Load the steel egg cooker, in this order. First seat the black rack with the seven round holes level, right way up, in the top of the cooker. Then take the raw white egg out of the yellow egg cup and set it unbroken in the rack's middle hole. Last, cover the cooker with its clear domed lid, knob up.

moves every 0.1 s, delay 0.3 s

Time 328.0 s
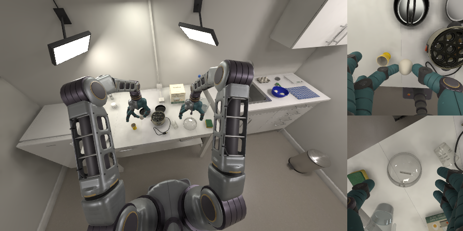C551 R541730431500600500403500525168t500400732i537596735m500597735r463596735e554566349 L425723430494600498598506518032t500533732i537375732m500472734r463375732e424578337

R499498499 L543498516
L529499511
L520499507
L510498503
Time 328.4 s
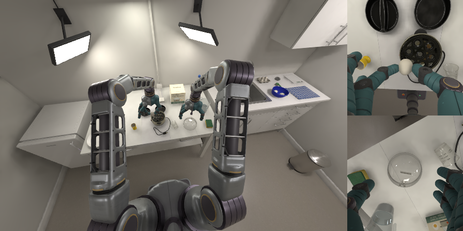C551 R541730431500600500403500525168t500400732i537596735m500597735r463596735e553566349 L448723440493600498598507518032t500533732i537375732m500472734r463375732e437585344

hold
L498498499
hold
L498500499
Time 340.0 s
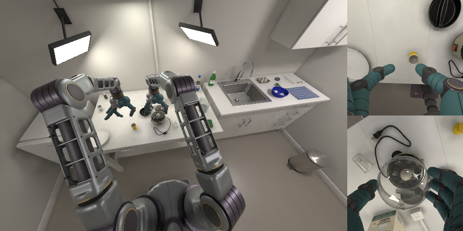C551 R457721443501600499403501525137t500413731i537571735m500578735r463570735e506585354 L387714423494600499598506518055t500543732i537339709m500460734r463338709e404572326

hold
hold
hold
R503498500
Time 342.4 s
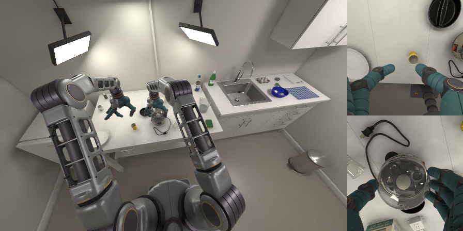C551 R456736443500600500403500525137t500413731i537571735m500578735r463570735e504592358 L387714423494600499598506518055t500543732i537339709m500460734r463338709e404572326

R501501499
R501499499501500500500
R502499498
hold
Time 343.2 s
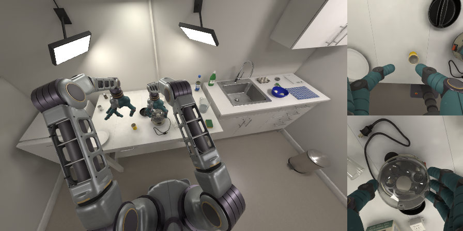C551 R456738443500600501403500525137t500413731i537571735m500578735r463570735e504593358 L387714423494600499598506518055t500543732i537339709m500460734r463338709e404572326

hold
R500498499
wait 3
R501499499
R501500499
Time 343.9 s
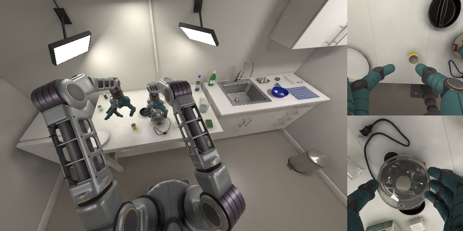C551 R456738443500600501403500525137t500413731i537571735m500578735r463570735e504593358 L387714423494600499598506518055t500543732i537339709m500460734r463338709e404572326

hold
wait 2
Rt500507501i500498500m500493500r500499500
Rt500499500i500499500m500499500r500499500
Ri500501500m500501500r500501500
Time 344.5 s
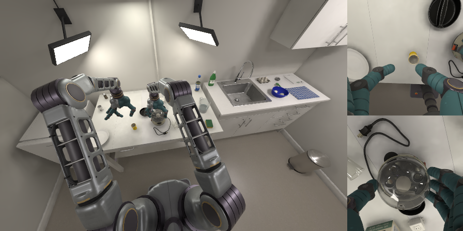C551 R456739443500600501403500525139t500411731i537571735m500578734r463570735e504593358 L387714423494600499598506518055t500543732i537339709m500460734r463338709e404572326

R502498499t500499500i500502500m500502500r500502500
Rt500499500i500503500m500503500r500503500
R502497499t500498500i500503500m500503500r500504500
R501494499t500494500i500513500m500508500r500513500
R501490499t500490500i500517500m500513500r500518500
R501484498t500489500i500520500m500517500r500521500
R502478498i500514500m500511500r500515500
R501463498t500496501m500504500
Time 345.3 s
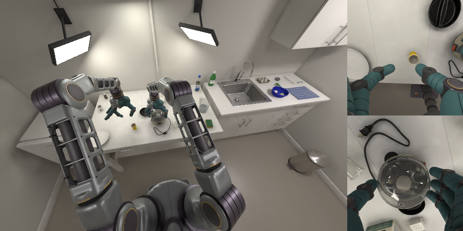C551 R456737443500600501403500525153t500406732i537583735m500587735r463582735e504592358 L387714423494600499598506518055t500543732i537339709m500460734r463338709e404572326

R502450500
R504443503t500501500
R508447505t500502500
R510457508
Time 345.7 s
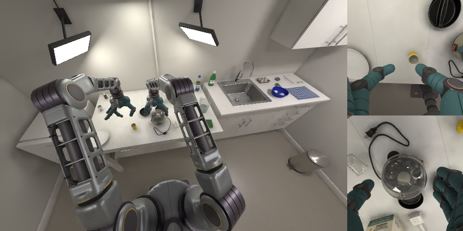C551 R456724443500600501403499525170t500399732i537596735m500597735r463596735e506585354 L387714422494600499598506518055t500543732i537339709m500460734r463338709e404572325

R511466510
R511475510e499509505
R509482508
R506490503
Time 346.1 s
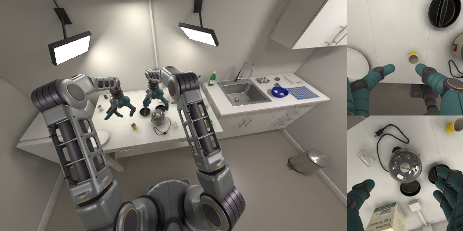C551 R459706446500600501403499525168t500400732i537597735m500597735r463597735e510579353 L387714423494600499598506518055t500543732i537339709m500460734r463338709e404572326

hold
hold
hold
hold
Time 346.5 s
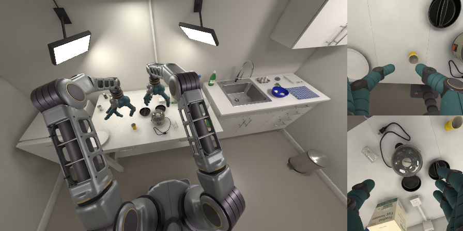C551 R461701449500600501403500525168t500400732i537597735m500597735r463597735e510579352 L387714423494600499598506518055t500543732i537339709m500460734r463338709e404572326

hold
hold
hold
hold
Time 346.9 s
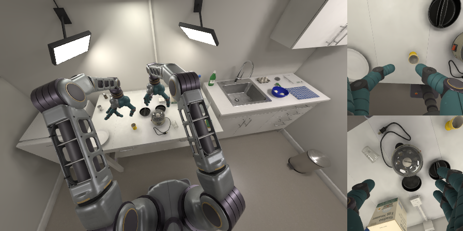C551 R461701449500600501403500525168t500400732i537597735m500597735r463597735e510579352 L387714423494600499598506518055t500543732i537339709m500460734r463338709e404572326

hold
hold
hold
hold
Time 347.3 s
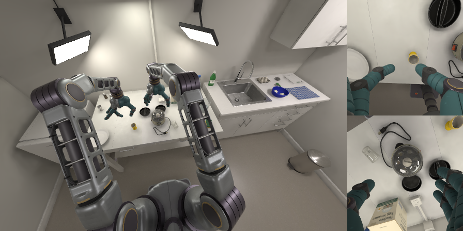C551 R461701449500600501403500525168t500400732i537597735m500597735r463597735e510579352 L387714423494600499598506518055t500543732i537339709m500460734r463338709e404572326

done
